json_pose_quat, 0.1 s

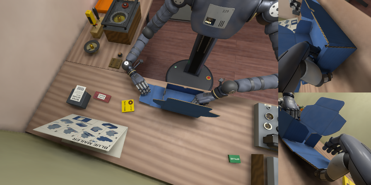R 554 -242 48, 34 62 -71, 34 62 71, 58, tips 14 10 125, 21 83 126, 4 83 125, -12 84 122, -28 86 109. L 521 111 30, 46 11 -88, -19 98 2, 29, tips 15 -24 124, 21 -68 125, 4 -68 125, -13 -69 122, -28 -71 110. Base. Camera 885 -24 929, -30 -27 -91, -44 89 -11
{"right": {"position": [0.554, -0.242, 0.048], "rotation": [0.096, 0.232, 0.894, 0.372], "gripper": 0.058, "thumb": [0.014, 0.010, 0.125], "index": [0.021, 0.083, 0.126], "middle": [0.004, 0.083, 0.125], "ring": [-0.012, 0.084, 0.122], "little": [-0.028, 0.086, 0.109]}, "left": {"position": [0.521, 0.111, 0.030], "rotation": [0.242, -0.091, 0.966, 0.033], "gripper": 0.029, "thumb": [0.015, -0.024, 0.124], "index": [0.021, -0.068, 0.125], "middle": [0.004, -0.068, 0.125], "ring": [-0.013, -0.069, 0.122], "little": [-0.028, -0.071, 0.110]}, "base": [0.000, 0.000, 0.000]}

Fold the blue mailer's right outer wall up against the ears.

{"right": {"gripper": 0.057, "thumb": [0.014, 0.011, 0.125], "index": [0.021, 0.084, 0.126]}, "left": {"position": [0.519, 0.109, 0.029], "rotation": [0.213, -0.088, 0.973, 0.022], "gripper": 0.035, "thumb": [0.015, -0.021, 0.124], "index": [0.021, -0.072, 0.125], "middle": [0.004, -0.072, 0.125], "ring": [-0.013, -0.073, 0.122], "little": [-0.028, -0.074, 0.110]}}
